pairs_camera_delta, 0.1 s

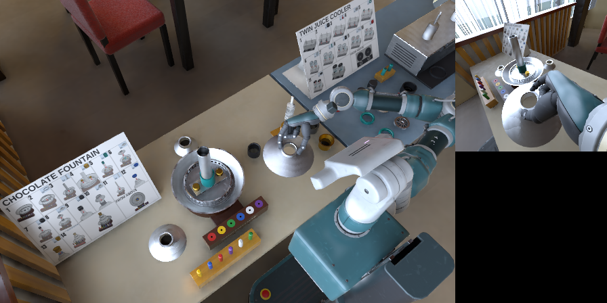R 202 -13 1165, -24 93 28, -93 -31 22, 30, tips 14 15 124, 14 75 125, 7 45 63, -10 43 56, -22 42 51. Base. Camera 1222, -3 -51 -86

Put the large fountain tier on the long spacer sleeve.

position x=-41 y=-16 z=-41 rotation rx=-0.4 ry=+3.3 rz=+5.2 grip=-15 thumb thumb_x=+3 thumb_y=+22 thumb_z=-4 index index_x=+3 index_y=-21 index_z=-5 middle middle_x=+0 middle_y=+0 middle_z=+1 ring ring_x=+0 ring_y=+0 ring_z=+0 little little_x=+0 little_y=+0 little_z=+0 | base forward=+0 left=+0 turn_left=+0.0
